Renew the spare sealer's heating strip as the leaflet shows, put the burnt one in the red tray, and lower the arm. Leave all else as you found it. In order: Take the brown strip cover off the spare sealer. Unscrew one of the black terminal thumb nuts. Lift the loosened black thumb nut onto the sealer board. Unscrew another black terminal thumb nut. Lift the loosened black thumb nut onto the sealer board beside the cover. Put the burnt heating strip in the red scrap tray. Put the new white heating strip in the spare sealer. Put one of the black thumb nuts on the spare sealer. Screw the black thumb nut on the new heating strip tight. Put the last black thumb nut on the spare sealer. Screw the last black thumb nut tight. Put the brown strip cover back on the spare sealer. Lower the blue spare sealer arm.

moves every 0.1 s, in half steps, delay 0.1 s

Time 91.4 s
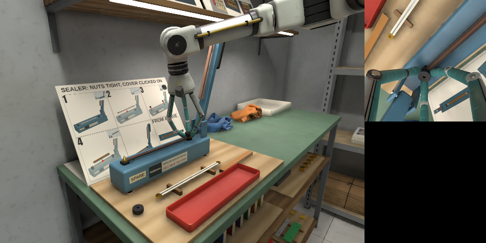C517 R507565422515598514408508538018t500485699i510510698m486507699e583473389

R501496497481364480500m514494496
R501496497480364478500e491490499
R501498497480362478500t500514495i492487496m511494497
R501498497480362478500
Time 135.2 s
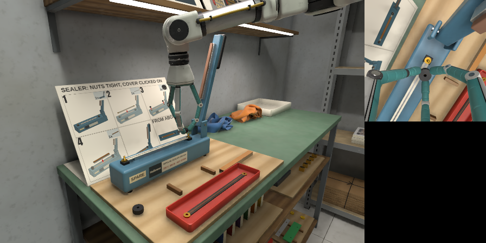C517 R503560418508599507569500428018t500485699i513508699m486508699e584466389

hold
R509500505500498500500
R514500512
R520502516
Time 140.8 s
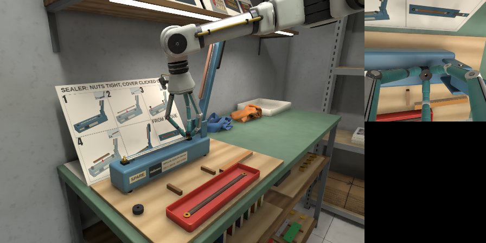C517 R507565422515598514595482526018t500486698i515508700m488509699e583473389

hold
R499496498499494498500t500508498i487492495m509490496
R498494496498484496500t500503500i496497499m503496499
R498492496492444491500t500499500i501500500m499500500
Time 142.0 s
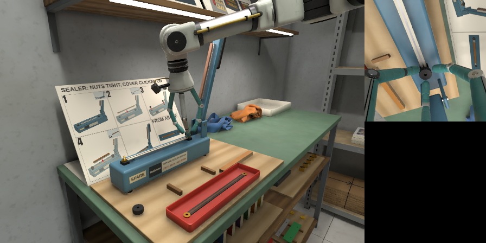C517 R507563422515598514496486599028t500481699i519511700m484511699e583470389

R501496497478354479500
R498498496477354477500e495492498
R501498497477354477500
R499498498477354477500
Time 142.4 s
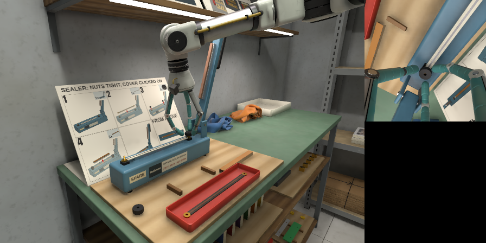C517 R507563422515598515416505554029t500479700i519510699m482511699e582469389

R500498496477354477500
R500498496478354479500e500496500
R500498496476354480500
R501496497478354479500
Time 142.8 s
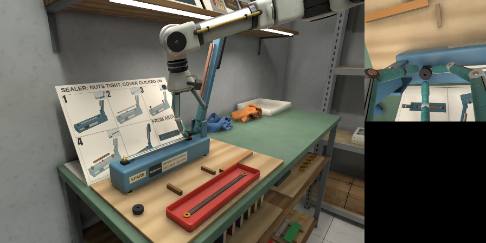C517 R507564422515598515406519471029t500479700i519510699m482511699e582468389

R501496497477354477500e497498499
R501496497477354477500
R499498498477354477500e495496498
R499496498478354479500
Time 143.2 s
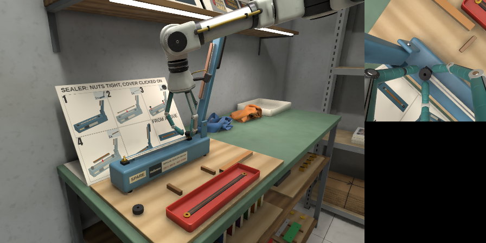C517 R507564422515598514464519409029t500479700i519510699m482511699e582468389

R501498497478354479500e496496500
R500502496478354479500
R500506496479362481500
R500506496485402485500
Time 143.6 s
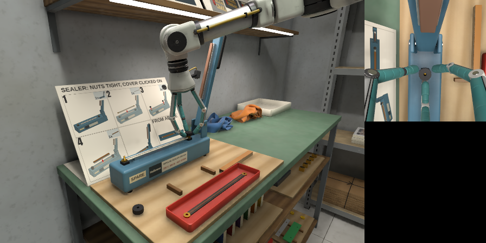C517 R507564422515598514547506412029t500479700i519510699m482511699e582467388

R501502497492446492500
hold
hold
Ri501500501
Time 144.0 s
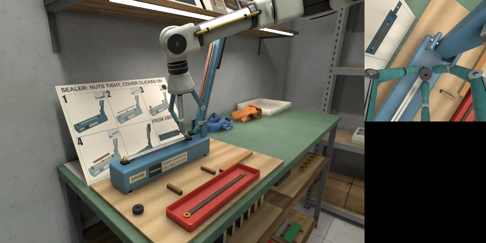C517 R507565422515598515573499432029t500479700i517511699m482511699e582468388

Ri502500501
R499498498500502500500t500505500i497497501m503498501
R501498497500504500500i496497500
R501498497500506500500t500505500i495497500m504498500e497498499
R501496497501506502500t500501500i495497500m505497500e500496500
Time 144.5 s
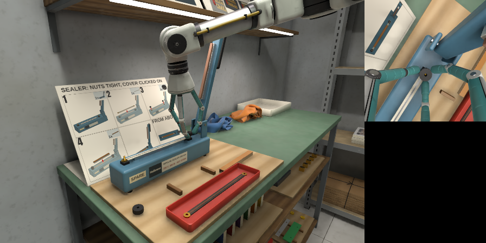C517 R507565422515598514572499431022t500483700i515509700m484509700e582468388

R500496496504532505500i499500500m505497500e496498500
R500494496511574511500t500505498i494497497m505497498
R499494498518614516500t500510497i488494495m510494496
R501496497521636519500t500515495i482491493m514490493e500504500
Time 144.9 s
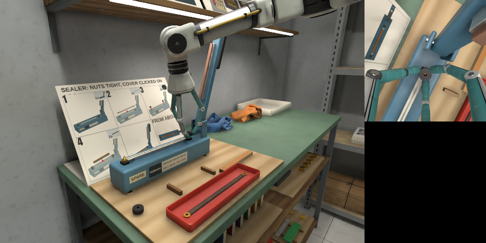C517 R507565422515598514560502420021t500483700i515508700m487509700e581467388

R501496497524642520500
R500498496524644520500
R500498496524646520500t500511496i486492494m511492495e502508499
R500498496525646522500i486493495
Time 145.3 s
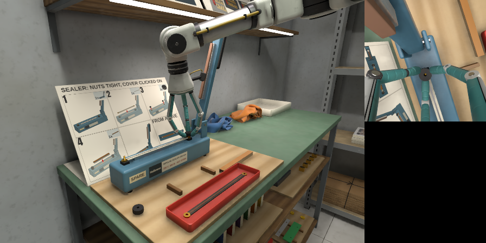C517 R507565422515598514483517403018t500484699i513507699m487508699e582468388

R500496496525646522500e498506501
R501496497525646522500i487493496m513493495
R501494497522646521500
R501494497522646521500e500504500
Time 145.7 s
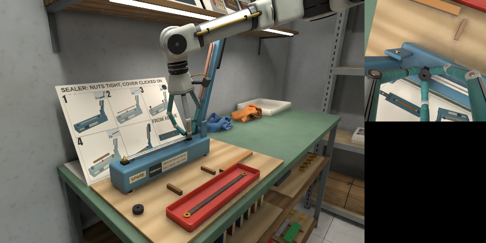C517 R507565422515598514414520452018t500484699i513507698m486507699e582469389

R500494496524646520500t500513496i487492496m514492495
R498494496524646520500i487491496m515492494
R498496496525646522500m515491494e498508501
R500498496525646522500m516491493
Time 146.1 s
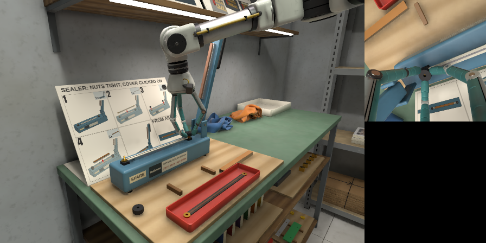C517 R507565422515598514407509535018t500484699i512508698m486507700e582470389

R500498496525646522500
R500498496524646520500e496506500
R498498496524646520500
R498496496524646520500t500512496i486490495m516491493
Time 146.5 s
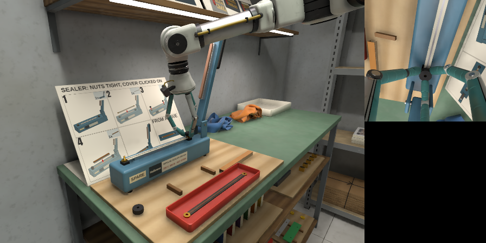C517 R507565422515598514476490597018t500485699i513508699m486508700e583471389

R498496496524646520500e502510499
R499496498525646522500
R499496498524646520500t500511497i485489494m516491493e502508499
R499496498524646520500
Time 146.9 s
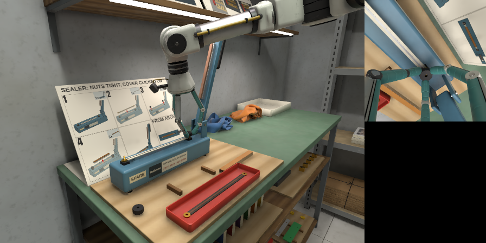C517 R507565422515598514549480585018t500486698i514508700m487508700e583472389

R499496498520622517500
R501496497514576512500e498502501
hold
hold
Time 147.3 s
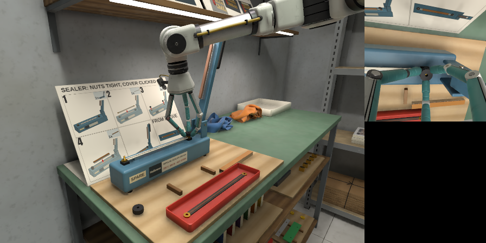C517 R507565422515598514594481530018t500486698i515508700m488509699e583473389

Ri482490493
hold
Rt500508498i486493495m511492495
R502496499499496498500t500503499i496497498m504497498
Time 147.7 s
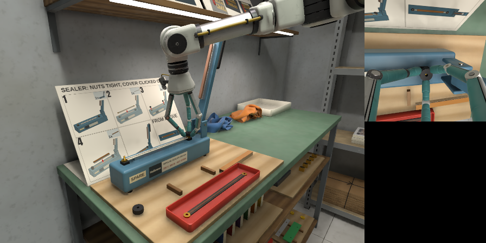C517 R507565422515598514595482525018t500486699i515508700m488509699e583472389

R499494498498484496500t500499500i501500500m500501500
R499490498492446491500t500499500i502500500m499501500
R499488498486404487500t500499500i502501500m499501500
R501490497481372482500t500498500i502501500m499501500e498492501
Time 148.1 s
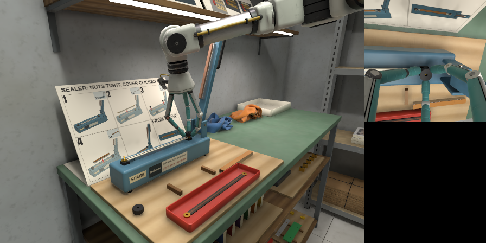C517 R507564422515598514591481535021t500484699i516509700m485509700e583472389

R501492497478360479500t500496500i503502500m498502500e497488499
R500496496478356479500t500497500e496492500
R500498496477354477500
R500498496477354477500
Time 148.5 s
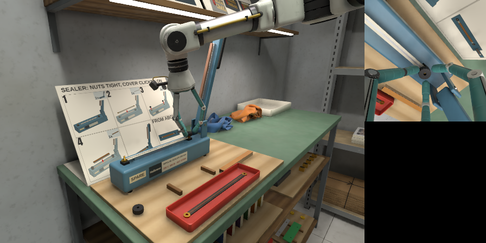C517 R507563422515598515538481590028t500480699i519510700m483511700e583471389

R501498497477354477500t500499500m499499499e497498499
R501496497476354480500i499500499
R501496497476354480500m499499500e500492500
R501496497478354479500
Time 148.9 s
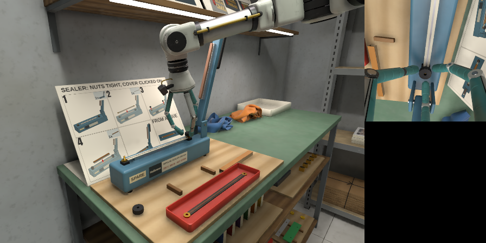C517 R507563422515598514455494589029t500479699i519510700m482511699e583470389

R499498498478354479500t500499501
R498498496477354477500e495494498
R498498496477354477500
R500498496477354477500
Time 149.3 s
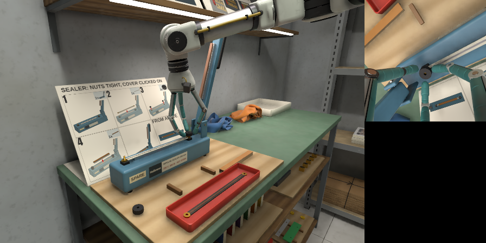C517 R507563422515598514403511524030t500478700i518510699m482510700e583469389

R500498496478354479500e496494500
R501498497478354479500
R501496497478354479500
R501496497478354479500
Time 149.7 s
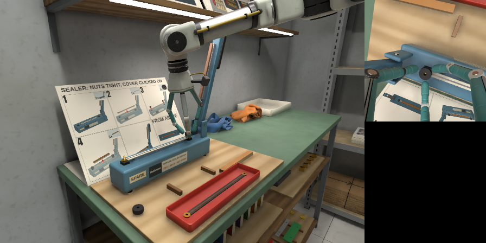C517 R507564422515598514421520442030t500478700i518510699m482510700e582468389

R501496497477354477500e497498499
R501498497477354477500
R498498496478354479500e497494499
R498502496478354479500
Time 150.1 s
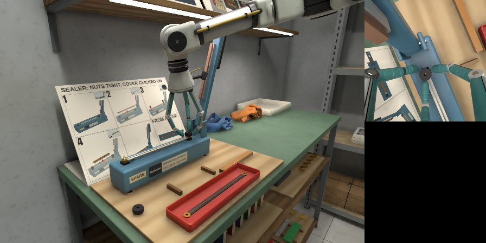C517 R507563422515598514495515401030t500478700i518510699m482510700e582467389

R501504497479362481500
R501504497485402485500
R501502497492446492500
hold
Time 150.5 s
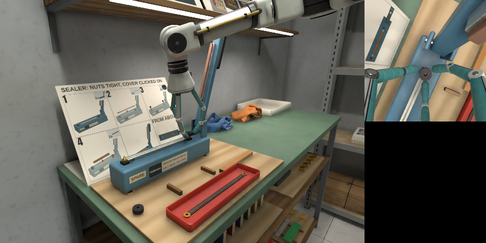C517 R507564422515598514567501426030t500478700i518510699m482510700e582467389

hold
hold
Ri502500501
R501498497500502500500t500506500i497498501m505498500
R501496497500504500500
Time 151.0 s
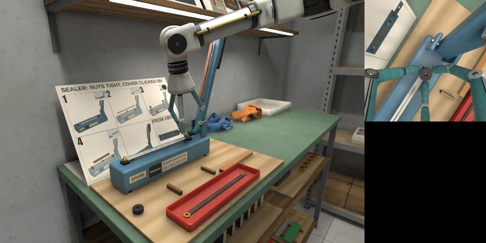C517 R507565422515598515574499432029t500478700i517511699m482510700e582468389

R501496497500506500500t500506500i496497500m505497500
R498496496501506502500t500501500i495496500m504497500
R498496496504532505500t500504499i496497499m503498499e497500499
R500496496512574512500t500508497i490494496m509494496
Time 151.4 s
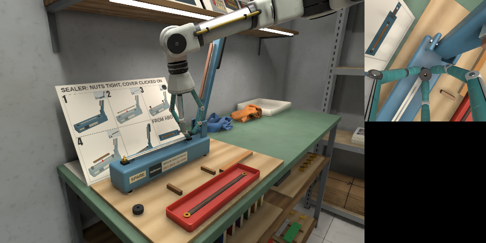C517 R507565422515598514571499429021t500483700i515508701m486509700e582468389

R499496498518614516500t500513495i484492493m514491494e497498499
R499496498521636519500t500514495i482492492m515489493
R498496496524642520500i482493493
R500496496524646520500t500512496e500508500
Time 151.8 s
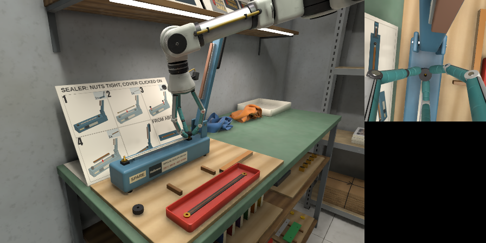C517 R507565422515598514525510404018t500485699i514507700m487509699e582467388

R500496496525646522500i482494494
R498496496525646522500i482495494m514489494e500504500
R498496496524646520500
R498496496522646521500
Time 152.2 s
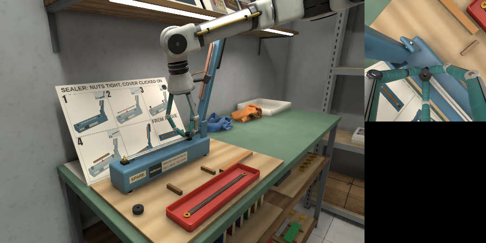C517 R507565422515598514443520420018t500485699i514506699m487509699e582469389

R499494498522646521500i483496495m514489494e500506500
R499494498525646522500
R499494498525646522500
R499494498524646520500t500513495i485496496m516489493e500508500
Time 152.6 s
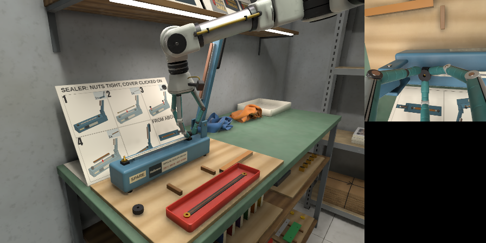C517 R507565422515598514402516493018t500484699i512507698m486508700e582469389

R500496500524646520500
R500496500524648520500e496504500
R500496500524648520500t500512496i487494496m518489492
R502496499524646520500
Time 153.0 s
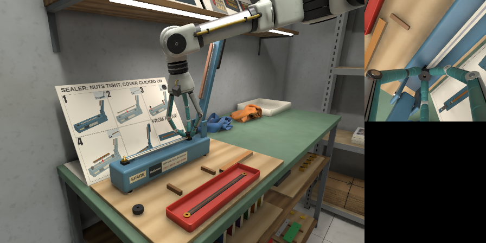C517 R507565422515598514438499579017t500486699i511509698m485508700e582471389

R502496499524646520500e500506500
R501494497526646519500
R501494497526646519500
R501494497524646520500e500508500
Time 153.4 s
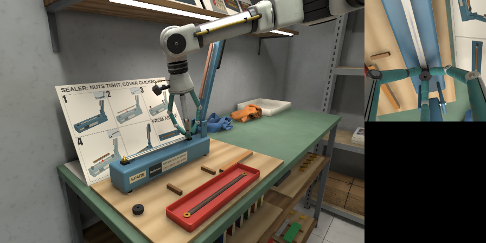C517 R506565422515598514508485599018t500486698i512508699m485508700e583471389

R503494497524646520500
R503494497524646520500
R503496497520622517500t500510497i485493494m518488491e498508501
R503496497513576510500
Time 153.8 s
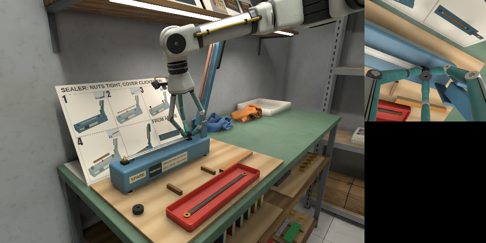C517 R506565422515598514586480547018t500486698i513508700m486509700e583473389

hold
hold
hold
hold
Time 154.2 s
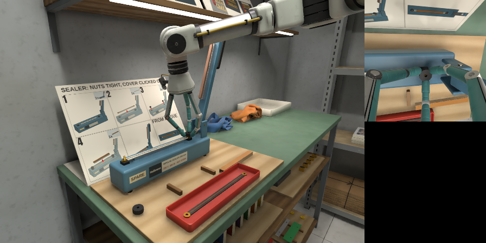C517 R507565422515598514595482525018t500486698i513508700m487509699e583473389

R500494496500496500500t500508498i487496496m512491495
R500492496499484498500t500503500i496499499m504497499
R500490496492444492500t500499500i501500500m499500500
R500486496485402485500t500499500i501500500m499501500e497494499
R500488496481372480500t500498499i502501499m499501499e497492499
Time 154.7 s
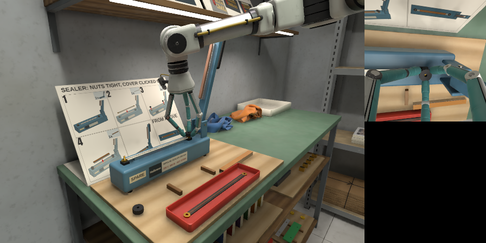C517 R507564422515598514592481535020t500484699i514509700m485509700e584473389

R501492497478358479500i502501499m499502499e497490499
R501496497478354479500t500497500i503502500m498502500e494494501
R501498497477352477500i503502500m497501500
R500498496477352477500e497498499
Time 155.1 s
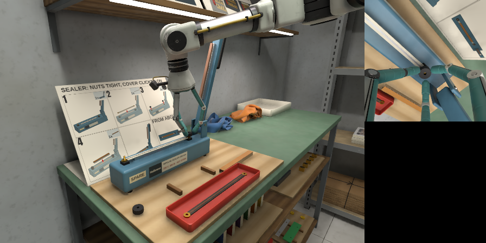C517 R507563422515598514538481591025t500482698i516510699m484511699e583471389

R500498496477352477500t500499501
R498498496476352480500t500499501e496494500
R499498498476352480500
R499498498478352479500t500499500
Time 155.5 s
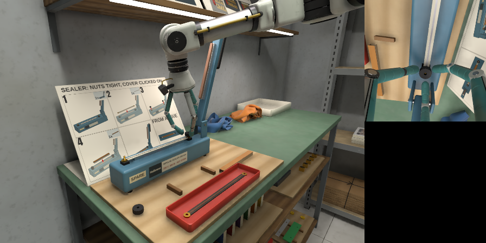C517 R507563422515598514453494588029t500480699i518511699m482511699e583470389

R501498497477352477500e497496499
R501498497477352477500
R499496498477354477500e495490498
R500498496477354477500
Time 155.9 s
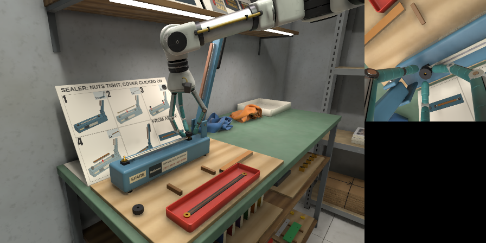C517 R507563422515598514403512521030t500479699i519511699m482510699e583469389

R500498496478352479500
R500498496478352479500e500498500
R501498497478352479500
R501496497477352477500
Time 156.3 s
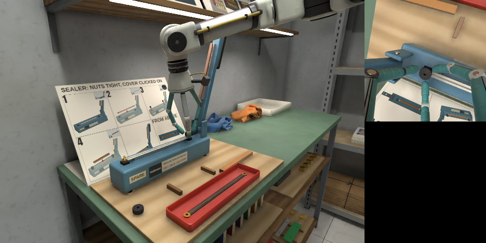C517 R507564422515598515424521439030t500479699i519511699m482510699e582468389

R501496497477352477500e496498500
R499498498477352477500
R499498498478352479500e496496500
R501498497478352479500
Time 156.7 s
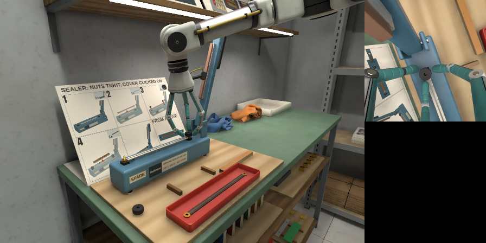C517 R507564422515598514511513401030t500479699i519511699m482510699e582468389

R501498497478354479500
R500502496477354477500e497502499
R501506497478360479500
R501504497485400485500e497498499
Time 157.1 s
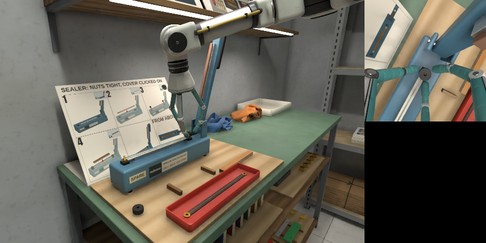C517 R507564422515598515582496443028t500479699i516512699m482510699e581467388

R502502499491446493500
hold
hold
hold
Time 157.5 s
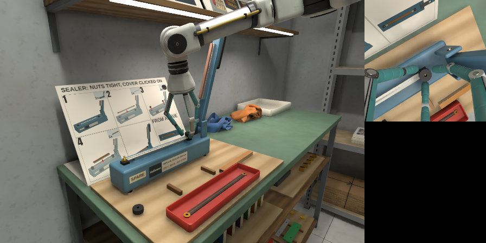C517 R507565422515598514596489474030t500479699i518511699m482510699e581467388

hold
R500496496502502499500t500505500i497498500m504498500
R500496496502504499500
R501496497503506501500t500505500i497498500m504498500
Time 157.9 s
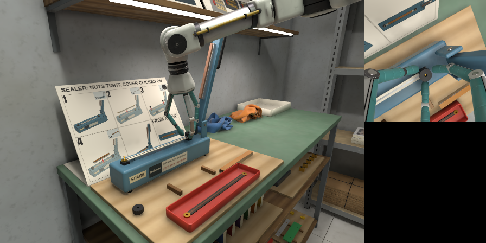C517 R507565422515598514596489473023t500482699i516510699m485509699e581467388

R501498497503514503500t500505500i497498500m504498500
R501496497508552508500t500500499i497498500m499500500
R501496497514596513500t500499500i501500500m499500500
R501496497519628518500t500506498i494498498m505496498e500506500
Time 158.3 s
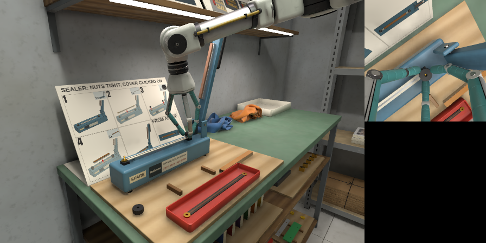C517 R507565422515598514590493457022t500483699i515508700m485509700e582467388

R500496496522640521500t500510497i489495496m512493496
R500494496524644520500t500514496i484493494m517490494e502504499
R500494496524646520500i484492494
R498496496524646520500i484493494m515490494e499502498
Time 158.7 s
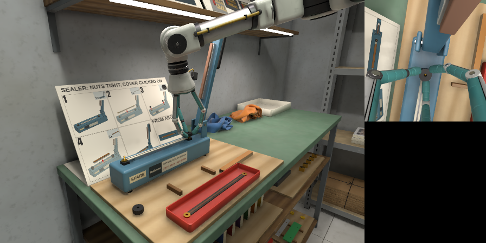C517 R507565422515598514531509405018t500485699i515506699m487509699e582468389

R500496496525646522500t500511496i486495495m513490495
R500498496525646522500t500508497i488498497m509491496
R500498496523646523500e498504501
R498496496522646521500t500509497i489499497
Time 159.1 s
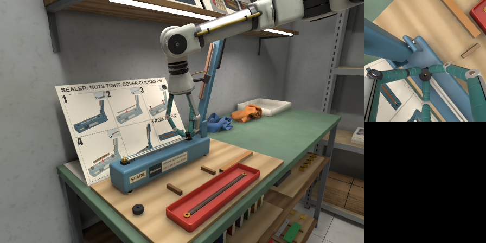C517 R507565422515598514448520417018t500485699i515505698m487509699e582469389

R499494498522646521500
R499494498524646520500
R499494498525646522500t500511496i489498497m512491495e503508501
R499494498525646522500t500512496i487497497m513490495
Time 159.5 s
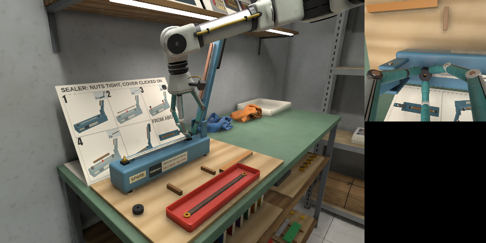C517 R507565422515598514402517487018t500485699i514505698m486509699e582470389

R499494498525646522500t500513496i486496497m515489494e498502501
R499496498524646520500
R499498498524646520500i487496497
R499498498524646520500m516489493e502510499
